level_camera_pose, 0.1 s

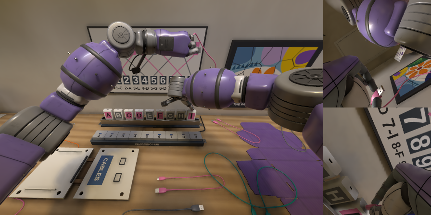R 157 320 505, 55 83 10, 4 -14 99, 0, tips 14 38 124, 17 54 125, 6 45 63, -10 42 56. L 96 42 444, 61 5 79, -79 0 61, 4, tips 17 -34 107, 18 -60 107, 6 -45 63, -10 -43 56. Base. Head 0 33. Camera 442, 0 54 84, 100 0 0
R539580376555583510504486599000t500500500i500500500m500500500r500500500 L524511361561505579421500561004t500500500i500500500m500500500r500500500 B500500500 E500500

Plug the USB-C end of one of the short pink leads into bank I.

R539580376543590510506486599000t501509497i501489496r500501499 L524511361561505579421500561000t500495498i500504498r500501500
